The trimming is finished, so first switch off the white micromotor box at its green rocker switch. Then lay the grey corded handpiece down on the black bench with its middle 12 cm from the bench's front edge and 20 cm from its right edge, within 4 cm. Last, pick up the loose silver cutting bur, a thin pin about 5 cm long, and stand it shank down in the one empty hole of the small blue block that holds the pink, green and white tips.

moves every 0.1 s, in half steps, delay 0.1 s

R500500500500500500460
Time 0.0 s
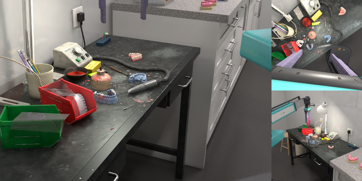C525 R491579563500600500592500539128e515516562

R492516509502496504460
R479540524509488508460
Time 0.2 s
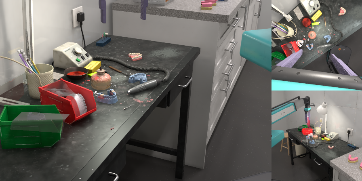C525 R491580563500600500592500539128e515516562

R464568543516478516500
R452588557521472522460
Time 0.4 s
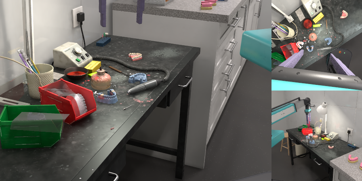C525 R488585566496600504590502544107e515519562

R447598563525470524460
R442598567525468524460
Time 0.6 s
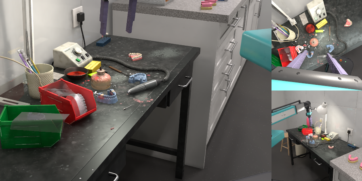C525 R483595572487599511584505554080e516527563

R439594572525466527460
R437586578527466528460
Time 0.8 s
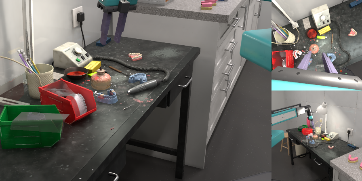C525 R477605579477596517577507564038e517538565

R434576583527464528471
R428564591527462528500
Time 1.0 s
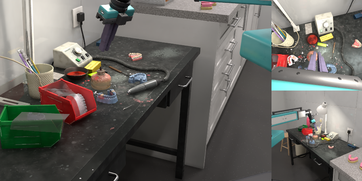C525 R470614587466591522567507573000e519548568

R426550598527462531500
R425538599527464531500
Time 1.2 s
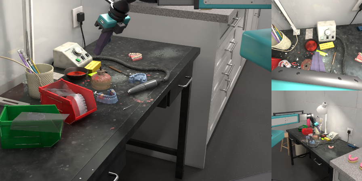C525 R463621597454585525556506583000e519557574

R430532588524470526500
R437530568518480517500
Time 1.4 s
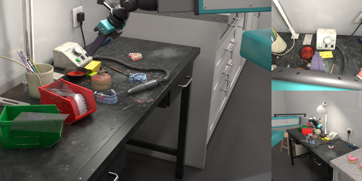C525 R455625607442577526544503590000e520566582

R447528546510488510500
R456524526
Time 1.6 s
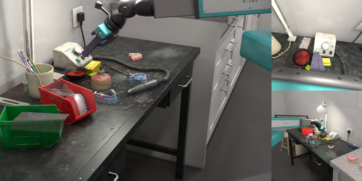C525 R449628613437573526539500592000e518572588

R474516514
R489506505
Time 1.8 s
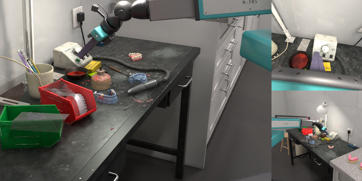C525 R445630616436572526537500593000e514575591

hold
hold
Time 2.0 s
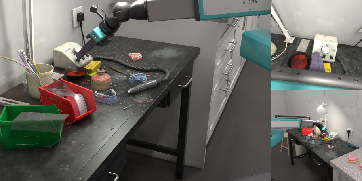C525 R444631616436572526537500593000e513576591

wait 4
R497502501
R496504499
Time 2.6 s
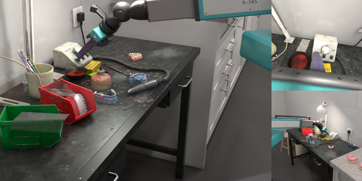C525 R444631616436572526537500593000e513576591

R498506499
R500508500
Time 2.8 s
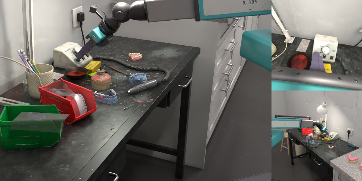C525 R444631616436572526537500593000e512576591

R500510500
R500512500
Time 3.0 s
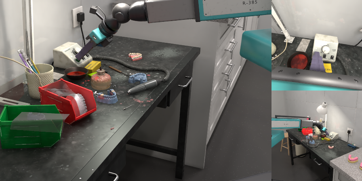C525 R444632616436572526537500593000e512577591

R500512500
R500512500
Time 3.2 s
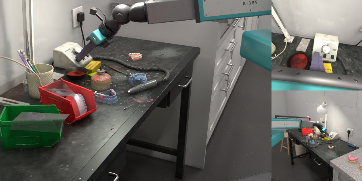C525 R444633616436572526537500593000e512578591

R500500500
hold
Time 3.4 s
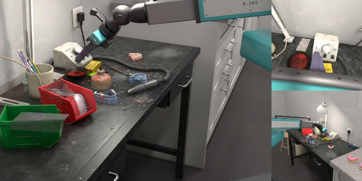C525 R444633616435572526537500593000e513578591

hold
hold
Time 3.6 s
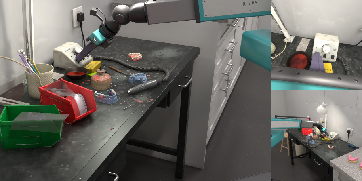C525 R444633616436572526537500593000e513578591

hold
hold
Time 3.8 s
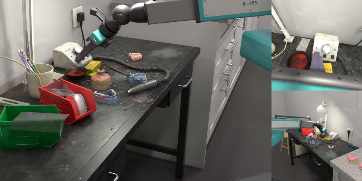C525 R444633616436572526537500593000e512578591

R516478494499498497500
R535454485501492496540
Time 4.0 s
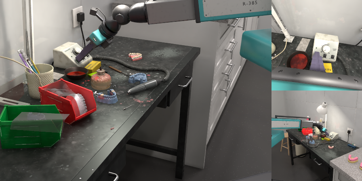C525 R444633616436572526537500593000e512578591

R561442467502480487540
R584450448504470476540
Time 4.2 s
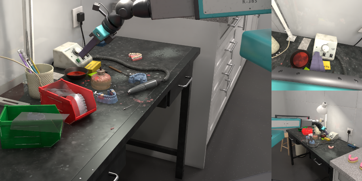C525 R449627613437574524534498594000e516574590

R597474433505458467539
R603498423507450461500
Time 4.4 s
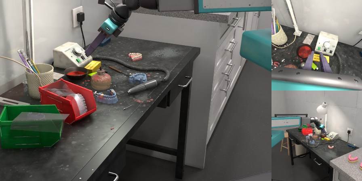C525 R458623607442579518521494597036e522566589

R607510418506444458500
R608512419506444456500
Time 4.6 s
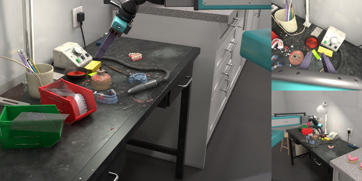C525 R469623599451586510502489599042e527561587

R610512420506444456500
R610512420506444456500
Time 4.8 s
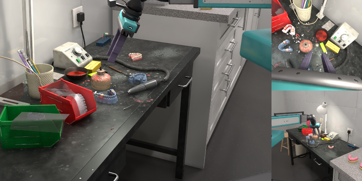C525 R480624591463593503480489597042e530558584

R608512423506446458500
R602514432505450460500
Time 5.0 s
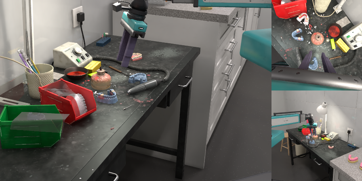C525 R492625582477597500459491591042e532556579

R583526445505460467500
R561536460504472476500
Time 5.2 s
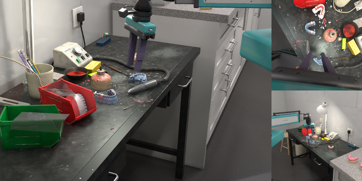C525 R502627575490599499444495582042e534556574

R540540474501482484500
R523534484500490490500
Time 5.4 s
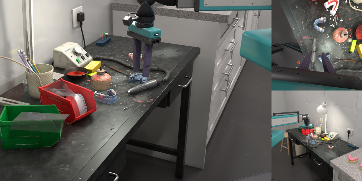C525 R508631572497600500436498577042e534558569

R510520492
hold
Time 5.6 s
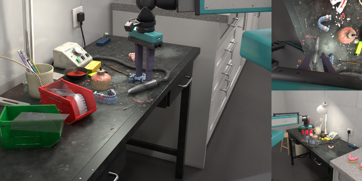C525 R510634570500600500434500575042e534561568

hold
hold
hold
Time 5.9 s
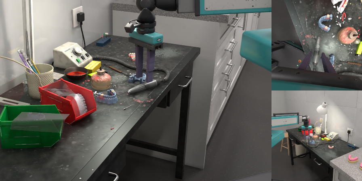C525 R510634570500600500434500575042e534562568

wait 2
R503520502
R509540504
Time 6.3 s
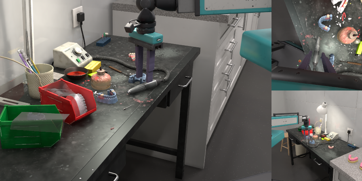C525 R510634570500600500434500575042e534562568

R508546503
R502540501
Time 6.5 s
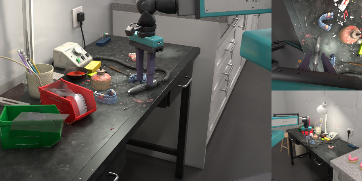C525 R511639571500600500434500575042e535565568

R500524500
hold
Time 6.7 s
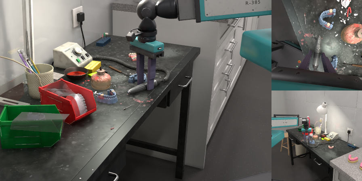C525 R511643571500600500434500575042e535569568

hold
R500498500500500500460
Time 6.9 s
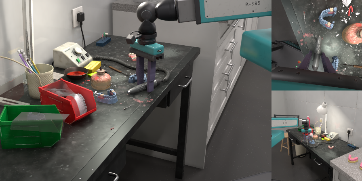C525 R511644571500600500434500575042e535570568

R500500500500500500460
R500500500500500500460
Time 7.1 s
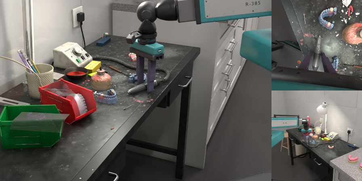C525 R511644571500600500434500575042e535570568

R500500500500500500460
hold
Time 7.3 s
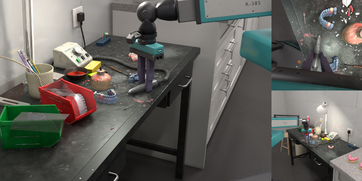C525 R511644571500600500434500575028e535570568

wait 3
R500470500
R502440504500504500500
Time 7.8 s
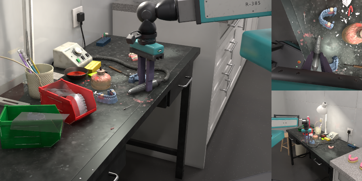C525 R511644571500600500434500575028e535570568

R509430526500518500500
R520442552500536500500
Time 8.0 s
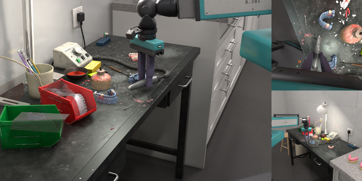C525 R511638571500600500435500576028e536565568

R532464585500558500500
R543486607501574498500
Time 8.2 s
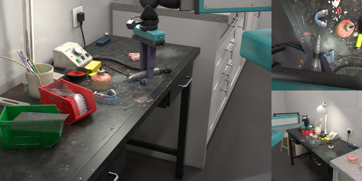C525 R513632576500600499445500583028e538560573

R547498619501582498500
R545500622501584498500
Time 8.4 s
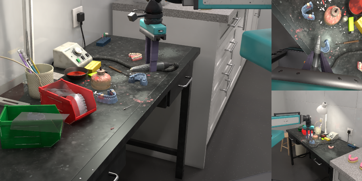C525 R517630587500600499468501595028e542558581

R542500623501582498500
R538502625503580499500
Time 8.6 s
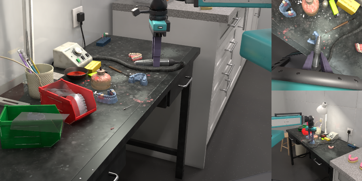C525 R522630600499600499499501600028e546558592

R533504626503576499500
R528506626501574498500
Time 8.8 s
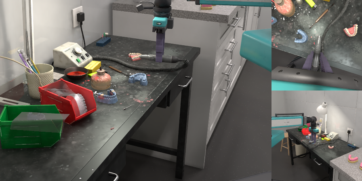C525 R526630613499600499528501596028e549559602

R523506627501572498500
R520508627501568498500
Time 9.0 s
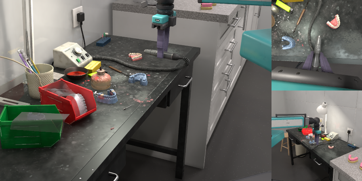C525 R529631626499600499553501585028e551559613

R515508627501566498500
R514508621501564498500
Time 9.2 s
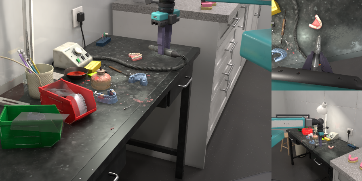C525 R532632639500600499573501569028e552560625

R512514603503554499500
R509522579503540499500
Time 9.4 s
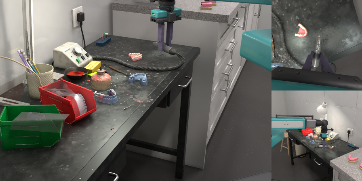C525 R533633652500600499587501550028e552561637

R505530547503524499500
R503536521500510500500
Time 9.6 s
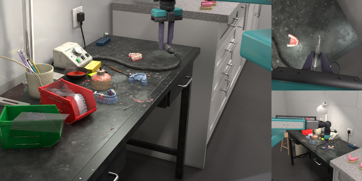C525 R534636661500600500594500535028e552563644

R501536506
R500532500500500500515
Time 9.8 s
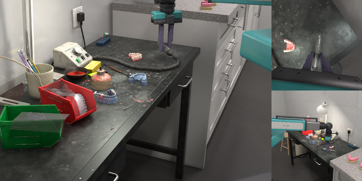C525 R535640664500600500595500531028e552567646

R498520499
hold
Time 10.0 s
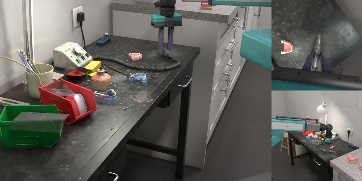C525 R535643664500600500595500531028e552570647

hold
hold
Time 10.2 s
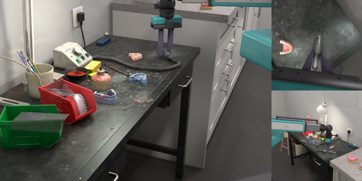C525 R534644664500600500595500531036e552570647

hold
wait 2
R500468500
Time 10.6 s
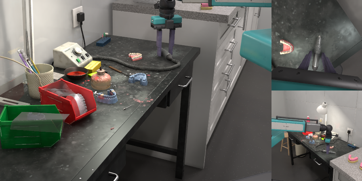C525 R534644664500600500595500531043e552570647

R501438496500498500475
R496430471500482500500
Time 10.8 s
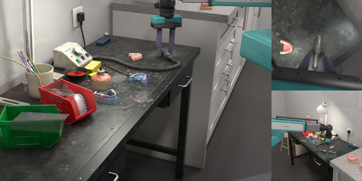C525 R534642664500600500595500531043e552568647

R487444441498462499500
R479468406499440497500
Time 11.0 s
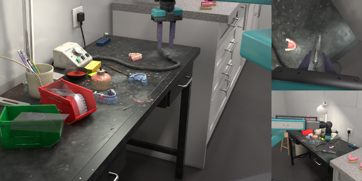C525 R534634661500600500593500536043e552562644

R473488383498426496500
R473500373498420496500
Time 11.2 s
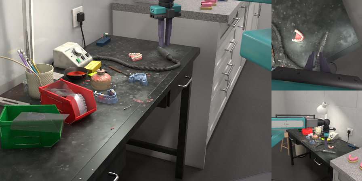C525 R532630652501600500584499554018e550559636

R473502373496420495500
R472502374496422495500
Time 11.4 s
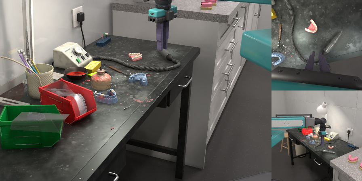C525 R529630639503600500565498576018e548558624

R469502375497426493500
R469502375498430489500
